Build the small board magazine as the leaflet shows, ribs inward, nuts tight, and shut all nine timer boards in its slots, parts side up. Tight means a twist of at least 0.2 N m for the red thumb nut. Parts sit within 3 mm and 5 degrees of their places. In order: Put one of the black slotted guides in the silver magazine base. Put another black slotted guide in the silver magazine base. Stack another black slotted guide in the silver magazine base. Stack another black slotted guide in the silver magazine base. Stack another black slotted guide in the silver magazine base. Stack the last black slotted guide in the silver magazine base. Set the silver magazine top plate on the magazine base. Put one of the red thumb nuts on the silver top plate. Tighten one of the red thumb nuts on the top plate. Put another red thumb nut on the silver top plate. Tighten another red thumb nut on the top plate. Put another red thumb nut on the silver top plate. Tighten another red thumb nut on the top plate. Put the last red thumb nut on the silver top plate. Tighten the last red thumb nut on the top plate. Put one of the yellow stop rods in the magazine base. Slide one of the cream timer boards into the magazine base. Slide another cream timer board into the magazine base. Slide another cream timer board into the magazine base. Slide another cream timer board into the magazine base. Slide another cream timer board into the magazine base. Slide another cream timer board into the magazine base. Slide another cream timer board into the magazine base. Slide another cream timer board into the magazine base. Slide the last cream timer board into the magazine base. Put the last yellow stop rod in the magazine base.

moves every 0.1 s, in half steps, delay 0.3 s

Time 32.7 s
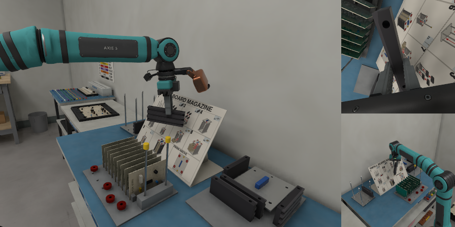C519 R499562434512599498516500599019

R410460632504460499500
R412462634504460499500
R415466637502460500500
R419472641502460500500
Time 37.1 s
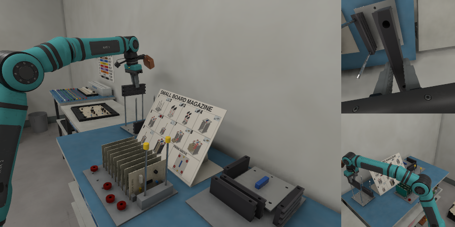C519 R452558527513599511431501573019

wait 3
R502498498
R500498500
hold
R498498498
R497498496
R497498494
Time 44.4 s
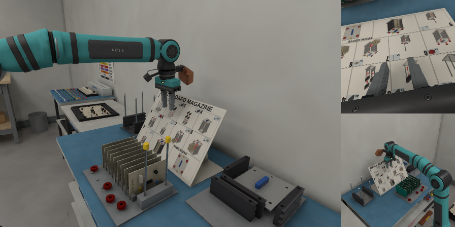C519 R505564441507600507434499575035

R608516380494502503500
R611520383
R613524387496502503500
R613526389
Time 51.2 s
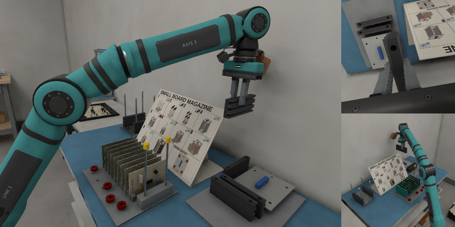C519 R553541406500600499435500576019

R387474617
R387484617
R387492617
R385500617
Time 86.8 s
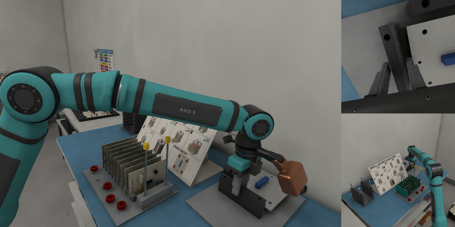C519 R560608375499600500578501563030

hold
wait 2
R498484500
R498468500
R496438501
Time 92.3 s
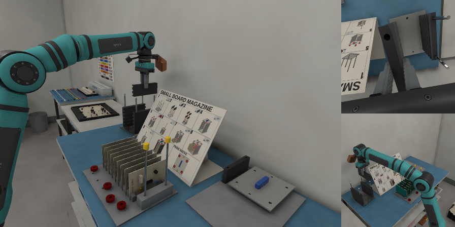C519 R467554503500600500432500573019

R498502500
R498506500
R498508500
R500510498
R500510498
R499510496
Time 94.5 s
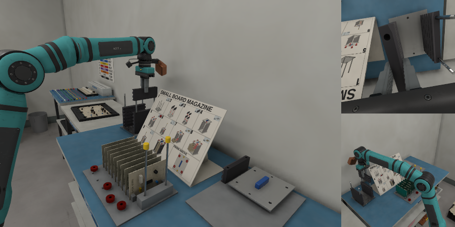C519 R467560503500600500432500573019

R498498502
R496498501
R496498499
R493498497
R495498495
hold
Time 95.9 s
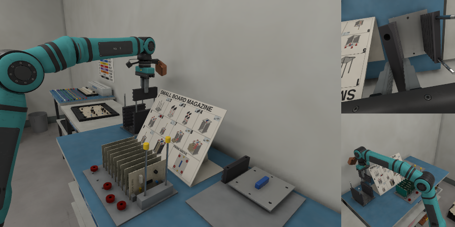C519 R467560503499600500432499573019

R497500496
hold
hold
hold
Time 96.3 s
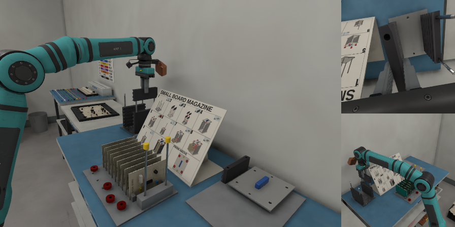C519 R467560503500600500432500573019

R498512498
R498528498
R498554498
R500570498
R500568498
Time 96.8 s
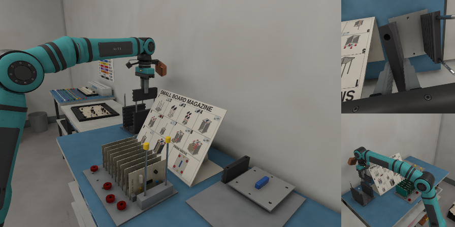C519 R467562503500600500432500573019

R500552498
R497530496
hold
hold
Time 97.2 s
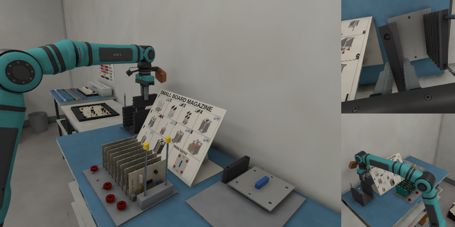C519 R467573503499600500432500573019

hold
R498498498500500500514
R498498498500500500511
hold
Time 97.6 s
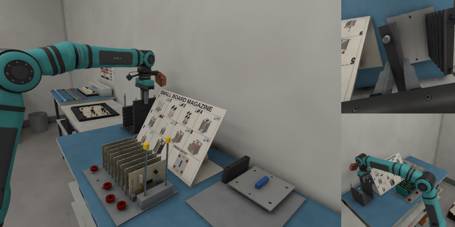C519 R467575503500600500432500573019

R500498498
hold
hold
R500482498
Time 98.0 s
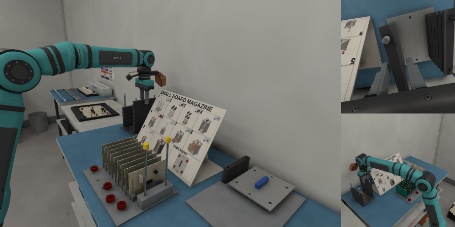C519 R467576503500600500432500573030

R500466498
R497446496
R499432494500504500500
R512426484502516502500
R531426473503534504500
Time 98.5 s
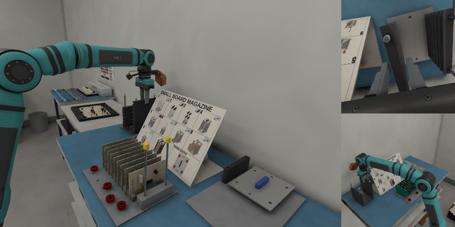C519 R467573503500600500432500573030

R552420454503556508500
R572414435504574512505
R584424411504588514500
R592446392504594516500
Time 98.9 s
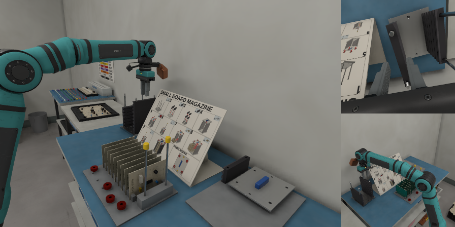C519 R470561501499600501441498581030

R592476378502594516500
R591500370500592514500
R588514366498588514500
R588518364496586515500
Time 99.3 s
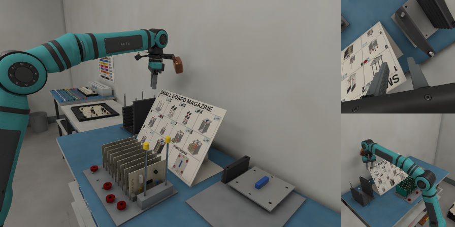C519 R484550486492599506487493599035

R588520364496584515500
R588522364494584515500
R588522364492582513500
R588522364492582513500
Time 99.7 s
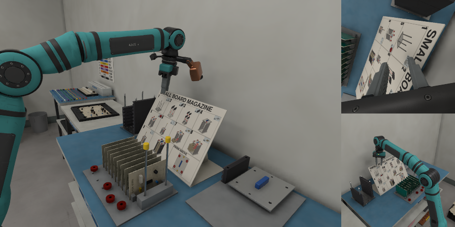C519 R499552464488599511538494592035

R588522364492580513500
R587522362490578512500
R587522362490576512500
R588520364488574512500
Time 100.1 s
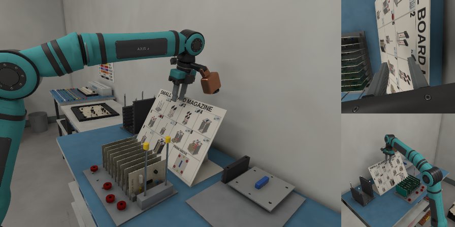C519 R514556442485598515577502564035

R588522364487572510500
R590524366487572510500
R591532372485574508500
R595544387485578508500
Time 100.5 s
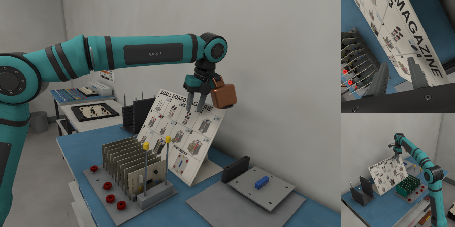C519 R529559420485597516596511525035

R596568420485578508500
R595590458485578506500
R589610499485576506500
R581618531486572504500
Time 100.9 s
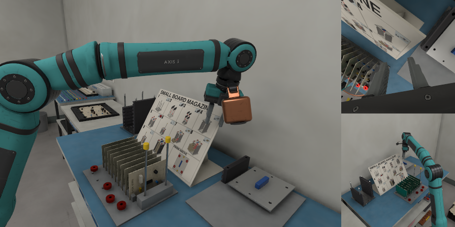C519 R545565399486598515597516481035

R572616548488564502500
R560606550490556501500
R540584539494540501500
R524558525496524501500
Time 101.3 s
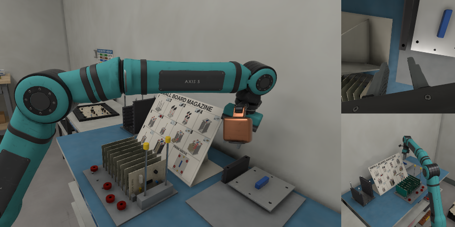C519 R560583399489599513579517441035

R508530513498512498500
R501512506
hold
hold
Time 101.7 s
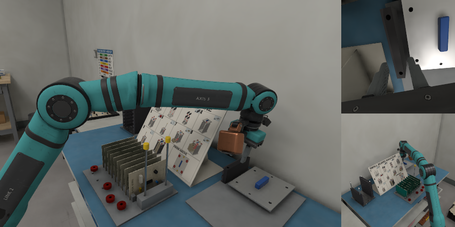C519 R567597405491599511563514424035

hold
hold
hold
R496496501
hold
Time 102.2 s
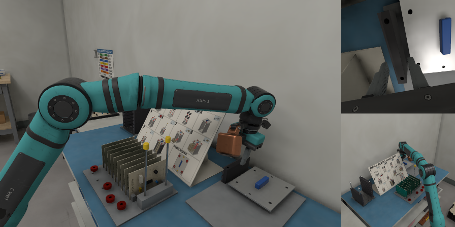C519 R567599406491599511562514423035

hold
R502502512502500502497
R505508520505500503497
R507524521505500505500
R504536516505500503500
R501542508
R499540504
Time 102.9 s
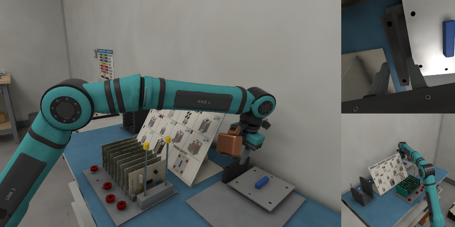C519 R568600408490599512562516423032

R498526500
hold
hold
hold
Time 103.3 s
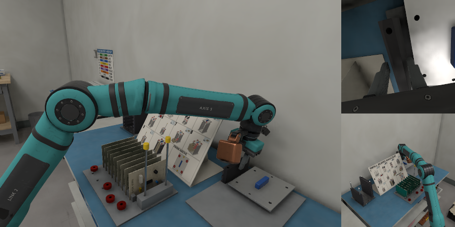C519 R568607409489598513562517424032

hold
R496496501500500500477
hold
hold
R498496500
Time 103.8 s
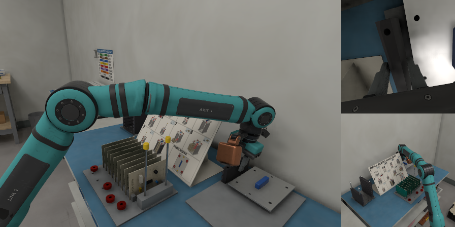C519 R568608409489598513562517424023

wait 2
R500482498
R499466496
R501434492
R498402488
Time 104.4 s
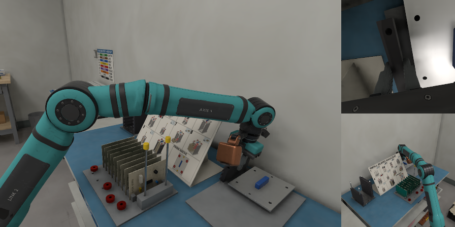C519 R568608409489598513562518424019

R494372487502498500500
R492352487502494498500
R490342487504486497500
R492338487505476495500
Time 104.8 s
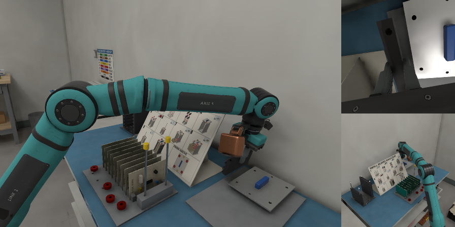C519 R568594407489598514562518424019

R490338487509466493500
R487340492510456488500
R471346506512448486500
R451358523514444486500
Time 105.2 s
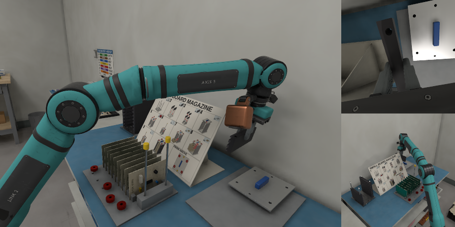C519 R568568405489598515571518432019

R424380549512442484500
R403400568512444484500
R387418585510444484500
R381430590508446485500
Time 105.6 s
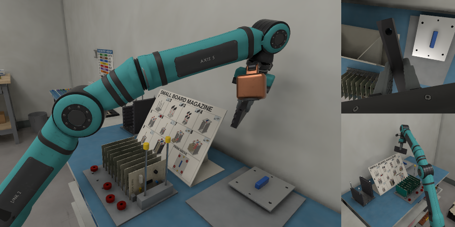C519 R561545408492598519589516458019

R382436592508446485500
R380438592508446485500
R379438590506446483500
R378438590506444483500
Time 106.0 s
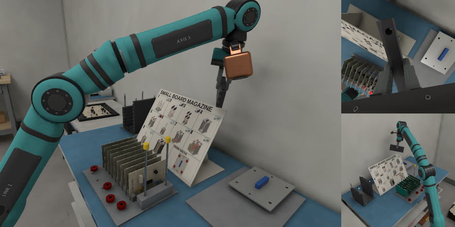C519 R543533423494597522599509489019

R380438592504444483500
R380440592504442483500
R380442592502440484500
R378446594500438484500
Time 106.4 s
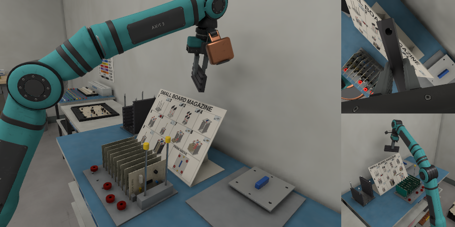C519 R523523438496597523598499521019

R379454598500434484500
R379466602500432484500
R382482606498428484500
R384496609496426484500
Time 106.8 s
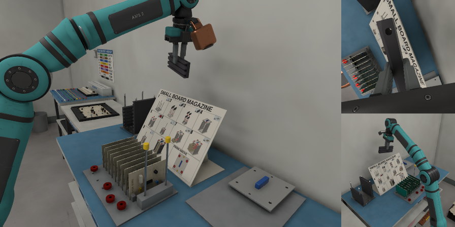C519 R504515454498598521584490554019

R389514613496424484500
R393528614494422487500
R401544613494422487500
R409558614492422489500
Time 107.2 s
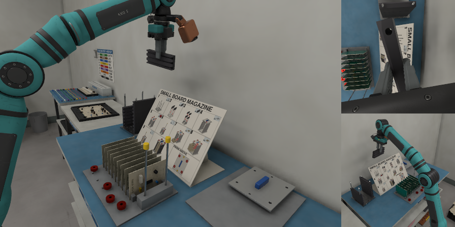C519 R485514472498598518553486584019

R417574613492422489500
R425584610493424491500
R428590607493424491500
R432592607493426493500
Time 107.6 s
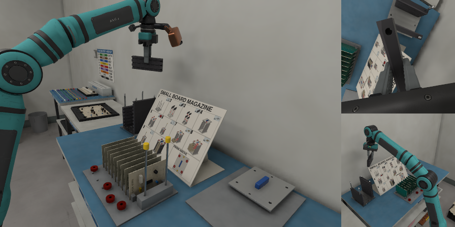C519 R470523491498599512510488599019

R432594605491426493500
R436594604491426495500
R443586593491432495500
R451572580493442497500
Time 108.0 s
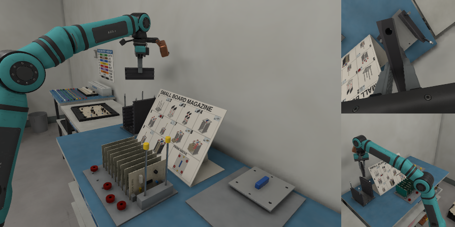C519 R458538509499600507466493594019

R465554553496460499500
R478536531498476500500
R492518511498488500500
R496506503
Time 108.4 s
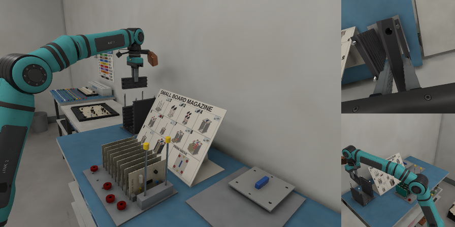C519 R450551523500600501436499577019

hold
hold
hold
hold
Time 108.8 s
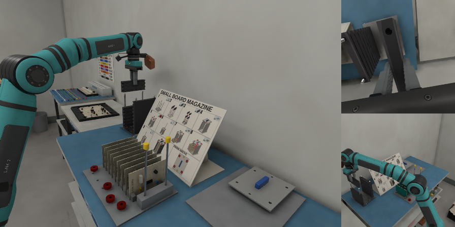C519 R449554525500600500432500573019

hold
R501498496
R503498495
hold
R501496496
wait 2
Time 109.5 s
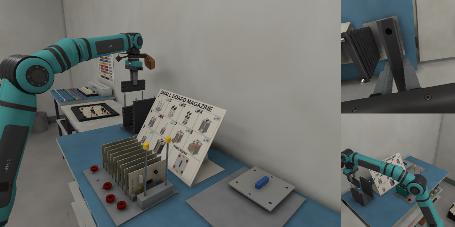C519 R449554525500600500432500573019

R500498498
R502502498
R502506500
R502508500
R500510500
R500510498
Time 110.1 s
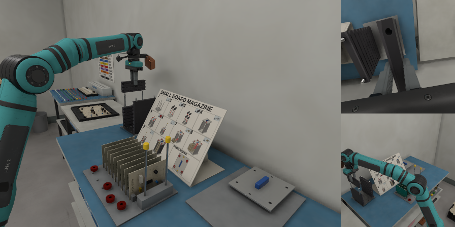C519 R449555525500600500432500573019

R500512498
R500512498
R500512498
R500510498
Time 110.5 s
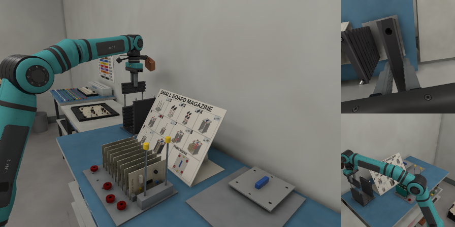C519 R449557525500600500432500573019

R499510496
R499510496
R500508498
hold
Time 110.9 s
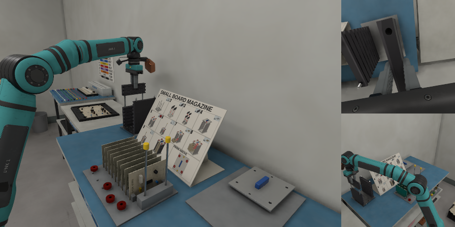C519 R449560525500600500432500573019

R500498498500500500500
hold
hold
hold
hold
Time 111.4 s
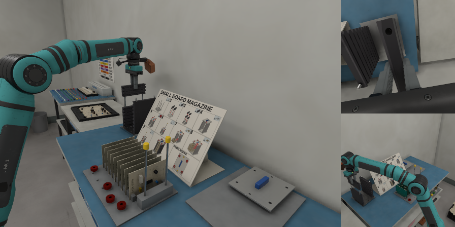C519 R449560525501600501432500573019

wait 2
R502498498
R504498499498500502500
R502498502
R500500502
R498500500
R498500498
R497500496502500500500
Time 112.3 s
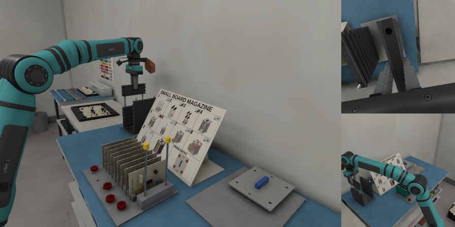C519 R449560525500600500432500573019

R497500494
R499500494
R501500494
R503502495
R506502497
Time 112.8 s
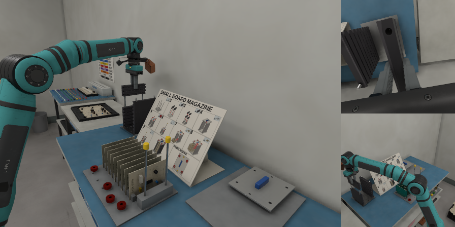C519 R449560525500600500432500573019

R504502499
R504502501
R500500500
R500500498
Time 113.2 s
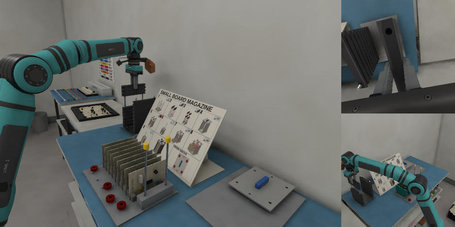C519 R449560525500600501432499573019

R500502498
R500500498
hold
hold
